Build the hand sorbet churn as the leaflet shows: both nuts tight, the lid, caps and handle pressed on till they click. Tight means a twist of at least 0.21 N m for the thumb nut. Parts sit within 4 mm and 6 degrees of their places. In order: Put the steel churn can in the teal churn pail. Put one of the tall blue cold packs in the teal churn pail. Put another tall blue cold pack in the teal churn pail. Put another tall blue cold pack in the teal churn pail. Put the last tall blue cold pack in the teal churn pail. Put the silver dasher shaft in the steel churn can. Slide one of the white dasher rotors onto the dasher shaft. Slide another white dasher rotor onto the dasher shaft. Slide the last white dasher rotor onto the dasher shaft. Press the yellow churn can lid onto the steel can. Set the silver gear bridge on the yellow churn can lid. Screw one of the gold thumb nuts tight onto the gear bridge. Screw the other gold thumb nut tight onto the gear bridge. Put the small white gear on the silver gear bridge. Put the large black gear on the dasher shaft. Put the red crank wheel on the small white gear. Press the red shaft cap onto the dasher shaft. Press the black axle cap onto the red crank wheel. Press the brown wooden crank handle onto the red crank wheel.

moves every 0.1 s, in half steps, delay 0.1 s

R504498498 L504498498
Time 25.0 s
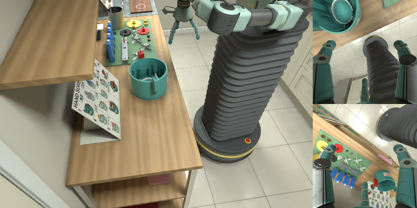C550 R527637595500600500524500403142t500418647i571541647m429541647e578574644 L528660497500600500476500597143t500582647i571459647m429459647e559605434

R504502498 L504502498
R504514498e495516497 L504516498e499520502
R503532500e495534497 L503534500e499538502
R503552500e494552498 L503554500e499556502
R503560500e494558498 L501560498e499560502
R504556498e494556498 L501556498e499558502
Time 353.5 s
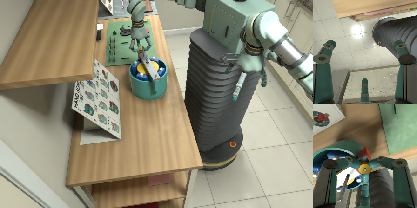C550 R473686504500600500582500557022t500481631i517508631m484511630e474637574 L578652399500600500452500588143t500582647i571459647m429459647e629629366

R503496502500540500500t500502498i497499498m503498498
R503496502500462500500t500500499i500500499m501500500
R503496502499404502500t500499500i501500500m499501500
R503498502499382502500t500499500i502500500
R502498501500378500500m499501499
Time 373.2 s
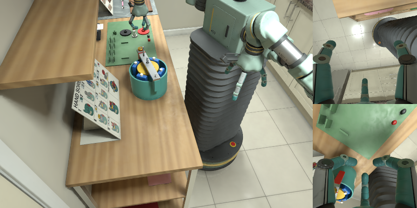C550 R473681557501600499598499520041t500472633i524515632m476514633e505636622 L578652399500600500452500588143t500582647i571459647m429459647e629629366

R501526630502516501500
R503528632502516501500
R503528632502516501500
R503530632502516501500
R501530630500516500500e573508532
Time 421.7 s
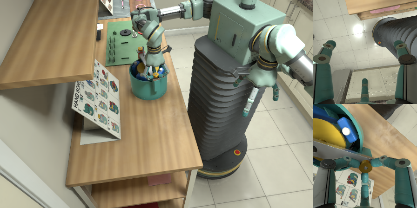C550 R494686449500600500538500408029t500478631i521511632m481511632e477643515 L583652381500600500451500587143t500582647i571459647m429459647e633629348

R500496503500370500500
R500496503500370500500
R500498503498368499500
R500498503498368499500e500474503
R500498503500368500500
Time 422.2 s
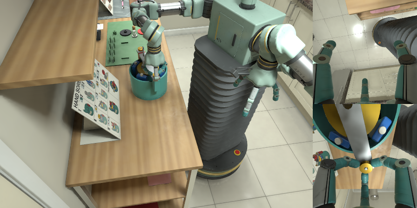C550 R494686449500600500598500481029t500478631i521511632m480511632e477635517 L583652381500600500451500587143t500582647i571459647m429459647e633629348

R500498503500370500500
R502496504500370500500
R502498504500370500500
R502496504500368500500m501500499
R500498503500368500500
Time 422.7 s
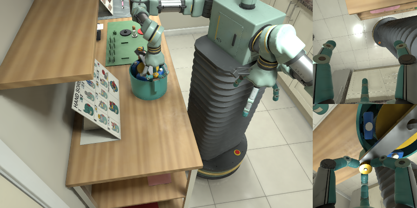C550 R495686449500600500577500564030t500478631i521511632m479511632e477629517 L583653381500600500451500587143t500582647i571459647m429459647e633629348

R500496503498370499500m501499499
R500498503498370499500
R499498504498370499500
R500498503500368500500m502500499
R500498503500368500500e503486495
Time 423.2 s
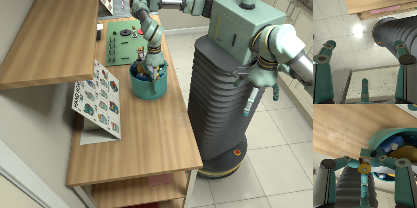C550 R495686449500600500489500599029t500478631i521511632m479511631e478623518 L583652381500600500451500587143t500582647i571459647m429459647e633629348

R500496503500368500500
R500498503500376500500t500499502i497499501m500501501
R500498503500414500500i496499501
R500498503500456500500t500499501
Ri496498500m499501501
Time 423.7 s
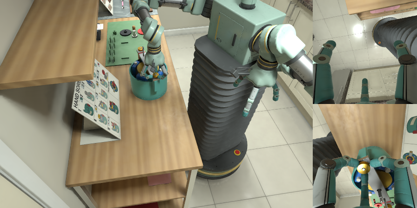C550 R494686449500600501413500549029t500476633i518510633m479512632e479619517 L583652381500600500451500587143t500582647i571459647m429459647e633629348

Rt500501499i499500499m501500500
Rt500510495i490494493m511494494
Rt500517490i482489485m520488485
hold
Rt500516490i483490486m518489486
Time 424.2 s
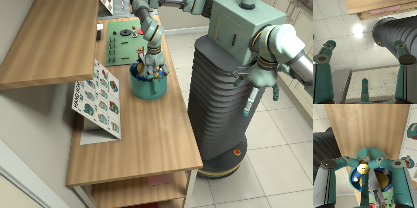C550 R494686449500600501411500546023t500478632i514508631m482511631e479619517 L583653381500600500451500587143t500582647i571459647m429459647e633629348

Rt500515491i485491488m517489488
R502496504498506499500t500516490i484490486m518488486
R502496504498544499500t500517489i481489484m520487484
R502496504500588500500t500519487i479488481m522485481
R502496504500622500500t500516490i483490486m518487486
R504496505500634500500t500515491i484490487m517487487
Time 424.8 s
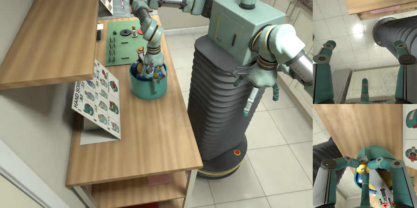C550 R494686449500600500430500571021t500479632i512508630m484513631e478620518 L583652381500600500451500587143t500582647i571459647m429459647e633629348

R505494503500636500500t500516489i483489485m517484485
R506494502500636500500t500518488i481488483m519482482
R506496499500636500500t500519486i480488480m520481480
R506496499500636500500t500519487i480488481
R505496496500634500500m520480480
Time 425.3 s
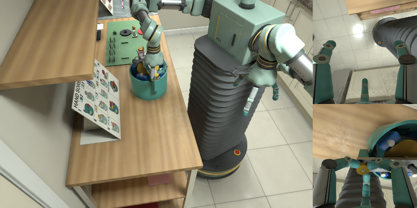C550 R494686450500600500534500594020t500480631i512508630m485514630e477626518 L583652381500600500451500587143t500582647i571459647m429459647e633629348

R503494495500628500500
R503494492500590500500
R500494493499548502500
Re500510493
Rm519479480
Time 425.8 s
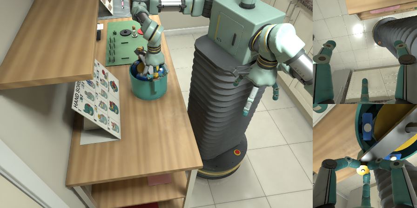C550 R495686451500600501581500558020t500481631i512508630m485514631e477630518 L583652381500600500451500587143t500582647i571459647m429459647e633629348

hold
hold
R499494492498520499500
R499494492497544500500
R499494492499562502500t500519486m518478480
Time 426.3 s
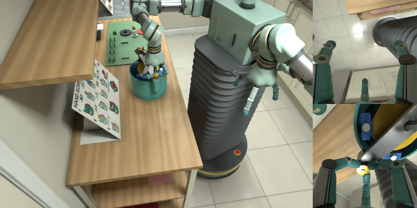C550 R495686451501600501587499549020t500481631i512508630m485514631e477631518 L583652381500600500451500587143t500582647i571459647m429459647e633629348

R497494490499566502500
R497494490499566502500
R497494490497566500500
R496494492499566502500
R496494492499568502500
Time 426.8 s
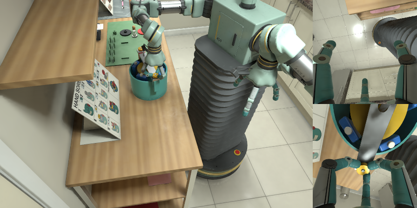C550 R495686450501600501600499502020t500481631i512508630m485514631e477635517 L583652381500600500451500587143t500582647i571459647m429459647e633629348

R495494494499568502500
R496494495497568500500i481489482m518477480
R495494497499566502500
R495494497499566502500
R494494498499568502500
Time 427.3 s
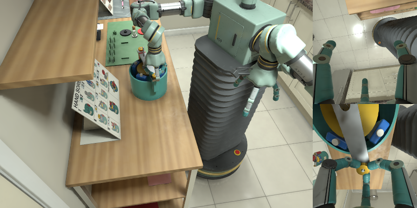C550 R495686450500600501589500454020t500481631i511508630m484514631e477638516 L583652381500600500451500587143t500582647i571459647m429459647e633629348

R494494498497568500500
R493494500499568502500
R494494501499568502500t500519485m518476480
R493494503499568502500
R494494505499568502500
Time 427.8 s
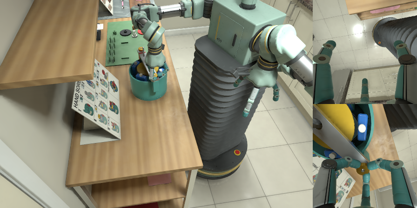C550 R495686449500600501555500417020t500481631i511508630m484513631e477642515 L583653381500600500451500587143t500582647i571459647m429459647e633629348

R494494505500568500500
R495494507500566500500
R499498504500498500500i482490483m517475479
hold
hold
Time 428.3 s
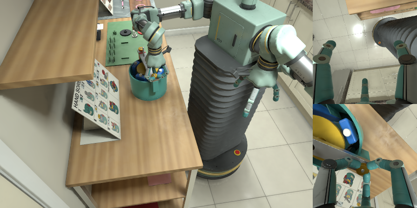C550 R495686448500600501536501407019t500481631i510508630m483513631e477643514 L583653381500600500451500587143t500582647i571459647m429459647e633629348

Rt500518487i483491484
hold
hold
R497496508500506500500i485491485
R497496508500516500500
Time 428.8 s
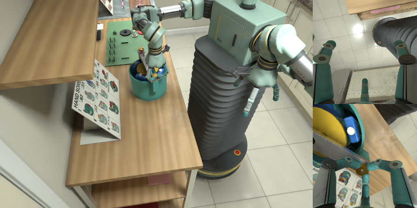C550 R496686448500600501538501408019t500481631i509508630m482513631e477643514 L583653381500600500451500587143t500582647i571459647m429459647e633629348

R498496506500522500500
R497496508498526499500
R497496508498520499500
R497496508500514500500
Rt500519486i484493486m517474479
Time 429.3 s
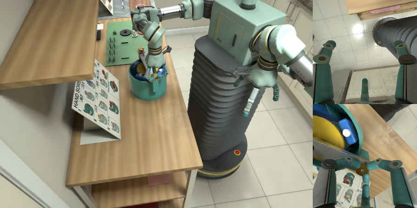C550 R496686448500600500526500403019t500481631i510507630m483514631e477644514 L583653381500600500451500587143t500582647i571459647m429459647e633629348

hold
hold
R499498504500500500500
hold
Rt500518487
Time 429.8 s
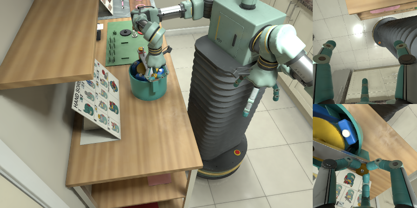C550 R496686448500600501525501403019t500481631i510507630m483513631e477644514 L583653381500600500451500587143t500582647i571459647m429459647e633629348

hold
Rt500514491i488495490m516480484
R498498506t500505497i496498497m506493496
R497496508497504500500t500499500i501500500m500500501
Rt500498500i502501500m499500500
Rt500497500i502501500m497500500
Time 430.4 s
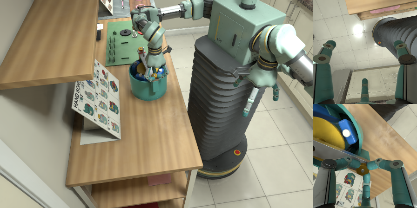C550 R495686448500600500524500403023t500479631i512508631m483516632e477644514 L583653381500600500451500587143t500582647i571459647m429459647e633629348

R498498506500500500500t500496500i503502500m496499500
Rt500494500i511506500m492501500
Rt500495501i513507501m491501501
R502498504i509504501m492500500
R503498502m499498501
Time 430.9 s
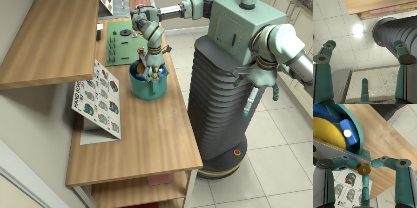C550 R495686449500600500524500403042t500473632i524514631m473517632e477644515 L583652381500600500451500587143t500582647i571459647m429459647e633629348

Ri500500501m503497500
hold
hold
hold
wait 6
R499498502500462500500t500501500i498499500m502499500
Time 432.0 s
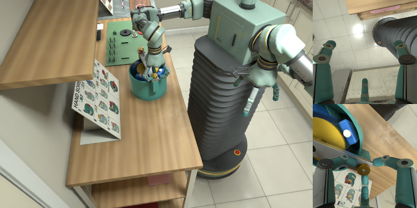C550 R495686449500600500524500403040t500472632i524514632m475514632e477644514 L583652381500600500451500587143t500582647i571459647m429459647e633629348

R494498501500422500500t500506498i492495496m508495496
R490496500500392500500t500502500i497498499m502499499
R490496500500392500500t500506498i492495496m508495496
R494496501500424500500t500498501i503502502m498501502
Ri504502502
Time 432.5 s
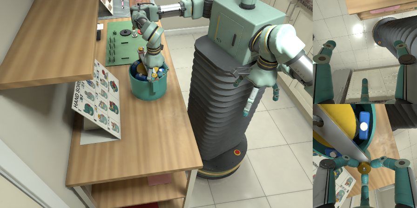C550 R494686448500600500569500428029t500476631i519511630m480511630e477639515 L583652381500600500451500587143t500582647i571459647m429459647e633629348

Ri505502503
R500498503498498499500t500499501i503501501
Ri501500500
hold
Rt500505500i496498500m503498500
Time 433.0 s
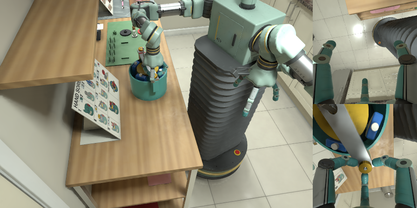C550 R493686448500600500581500441036t500474633i523513633m478513632e477638516 L583652381500600500451500587143t500582647i571459647m429459647e633629348

Rt500506500i491495500m509495500
Ri491495500m504498500
Rt500503500i498499500m504498500
Rt500502498i494497496m505497497
Rt500511492i484491487m516491488
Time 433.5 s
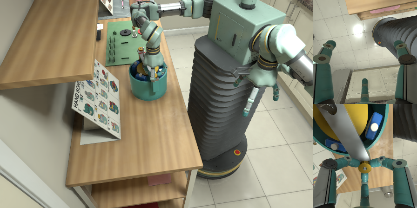C550 R494686448500600500581500441026t500479633i518511634m482510633e477638516 L583652381500600500451500587143t500582647i571459647m429459647e633629348

Rt500518487i475486478m524486479
Rt500515490i478488482m521488483
hold
Rt500516490i477487481m523487481
Rt500518488i475486478m525486478
hold
Ri475487478
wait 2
R499494502500516500500
R499494502500532500500
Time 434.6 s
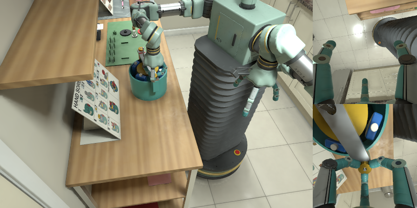C550 R494687448500600500581500441021t500481631i517509631m484509631e477638516 L583652381500600500451500587143t500582647i571459647m429459647e633629348

R499494502500546500500
R500494503499550502500
R500494503499552502500
R500494503500552500500t500517488i472492478m522483478
R500494503500550500500
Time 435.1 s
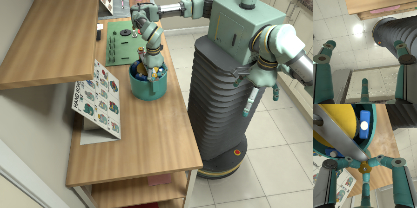C550 R493687448500600500557500418021t500481631i519504631m487512631e477641515 L583652381500600500451500587143t500582647i571459647m429459647e633629348

R500494503500548500500i470495478m520480478
R500494503500540500500
R500498503500486500500i469497478m518477478
hold
Ri469499478m518476477
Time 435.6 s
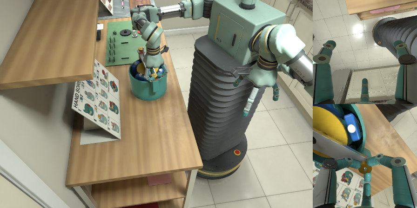C550 R493687448500600500536500407021t500482631i519503631m488514631e477642515 L583652381500600500451500587143t500582647i571459647m429459647e633629348

R500496503
hold
R499498502500510500500
R499498502500524500500
R499498502500530500500i470498478m519477477
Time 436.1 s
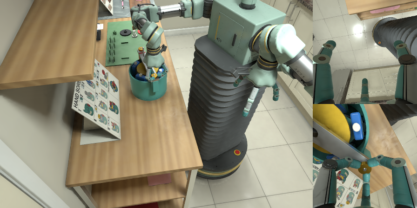C550 R494687448500600500545500411021t500482631i518504631m486513631e477642515 L583652381500600500451500587143t500582647i571459647m429459647e633629348

hold
R499498502500512500500i469499478m519476477
hold
Ri470498479m519475476
Rt500518487i479488482m518476477
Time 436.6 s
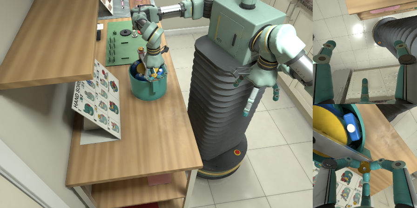C550 R493687448499600500534500406021t500480631i508516629m487511631e477642514 L583653381500600500451500587143t500582647i571459647m429459647e633629348

Rt500510494i494492494m510487490
R504494508t500501500i507498502m499501501
Rt500499500i508499502m497501501
R504494508t500498500i509500502m496501501
Rt500497500i508499501m496501500
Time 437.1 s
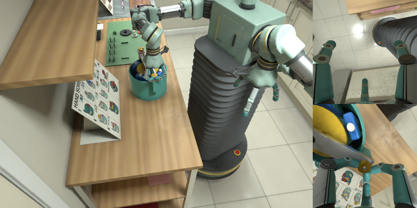C550 R493686448499600500533501406024t500478632i508518630m487513631e477642514 L583652381500600500451500587143t500582647i571459647m429459647e633629348

Rt500494501i510500501m492502500
Rt500496501i511499502m491501501
Ri509497501
Ri505497501m497500501
hold
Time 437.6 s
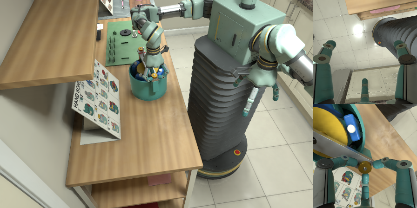C550 R493686448500600500533500406038t500473632i522516632m477514632e477642515 L583652381500600500451500587143t500582647i571459647m429459647e633629348

Ri501499501
hold
Rm500499500
Ri500499500
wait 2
R500490503
R502476501498498499500
R499462509498502499500t500495500i504503500m496503500
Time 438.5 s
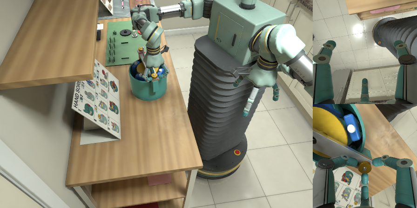C550 R493685448500600500534500406038t500473633i524513633m477513632e477641515 L583652381500600500451500587143t500582647i571459647m429459647e633629348

R498452528498508499500
R493452556500520500500
R490456584500528500500t500499500
R483464608500536500500
R479474624498538499500
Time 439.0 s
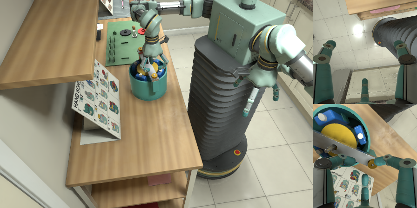C550 R491676460500600500520500402048t500468633i528516633m473516632e475636526 L583652381500600500451500587143t500582647i571459647m429459647e633629348

R473484630498538499500
R469494627498534499500
R466500615500528500500
R464502604501520498500
R463506598501516498500
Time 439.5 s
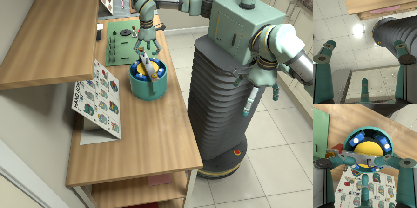C550 R485675483500600498497498400048t500468633i528516633m473516632e476638548 L583652381500600500451500587143t500582647i571459647m429459647e633629348

R462510600500512497500
R464516611500512500500
R463520623500510500500
R466524632500510500500
R467528634500508500500
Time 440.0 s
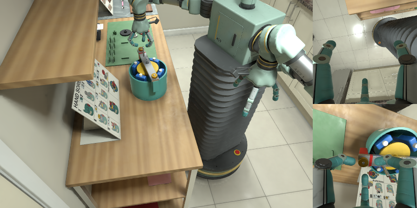C550 R476678507501600498488498401048t500468633i528516633m473516632e484639572 L583652381500600500451500587143t500582647i571459647m429459647e633629348

R470534633500508500500
R471538631500506500500
R473542630501506498500
R474544628502504501500
R476546628502504501500
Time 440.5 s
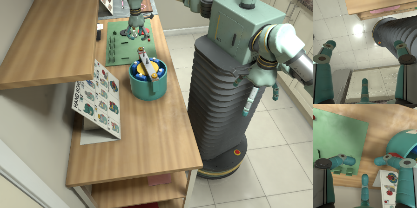C550 R468687538502600497482498402048t500468633i528516633m473516632e503641599 L583652381500600500451500587143t500582647i571459647m429459647e633629348

R476548628502504501500
R476550628502504501500
R476552628
R478552626503504502500
R478552626
